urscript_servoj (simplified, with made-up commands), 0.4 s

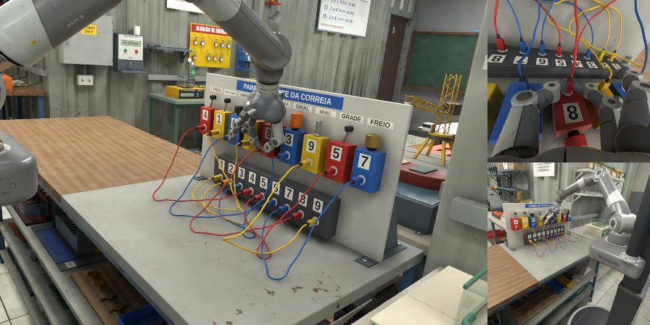R joints 34 45 38 80 -27 55 -113, 762 -42 217, 27 25 -93, -15 96 21, 7, tips 0 -14 174, 30 95 176, 0 16 176, -30 101 174. Torso joints 839. Base. Camera -18 -828 467, 65 71 -27, 75 -65 9
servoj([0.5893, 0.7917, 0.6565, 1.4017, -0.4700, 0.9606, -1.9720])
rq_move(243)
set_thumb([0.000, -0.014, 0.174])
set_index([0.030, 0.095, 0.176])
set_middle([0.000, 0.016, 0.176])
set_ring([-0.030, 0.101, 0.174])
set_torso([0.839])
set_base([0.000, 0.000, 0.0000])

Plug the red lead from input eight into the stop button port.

servoj([0.5731, 0.8143, 0.6510, 1.3595, -0.4767, 0.9672, -1.9755])
rq_move(255)
set_thumb([0.000, 0.013, 0.159])
set_middle([0.000, -0.027, 0.150])
set_ring([-0.030, 0.100, 0.174])
set_base([0.000, 0.000, -0.0001])
